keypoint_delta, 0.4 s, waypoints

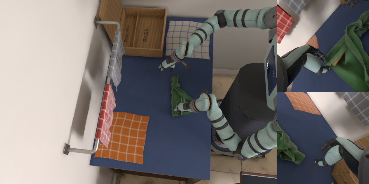R 46 1298 663, 1 100 0, -99 1 -13, 32, tips 13 17 105, 18 62 105, 4 62 105. L 113 1312 427, -5 100 0, 100 6 -5, 23, tips 13 -22 104, 17 -57 105, 3 -57 105. Base. Camera 1364, -8 92 38, 100 9 0

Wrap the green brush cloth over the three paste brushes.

R500500500504500500495500499t500500500i500500501m500500501 L499516500505501499496501499t500500500i501500500m500500500 B500500500
